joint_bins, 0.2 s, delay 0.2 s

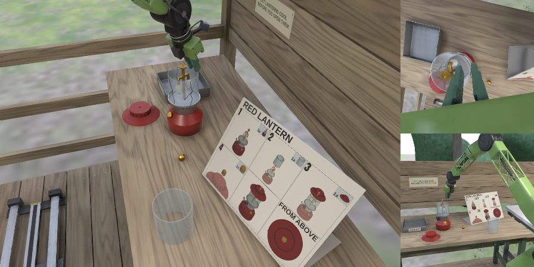R joints -2 38 93 0 26 0, 995 33 274, 39 1 -92, 4 -100 0, 17. Torso joints 632. Camera 368 -642 800, 52 54 -66, 72 -69 0

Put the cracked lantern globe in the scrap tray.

128 131 130 128 123 128 42 128
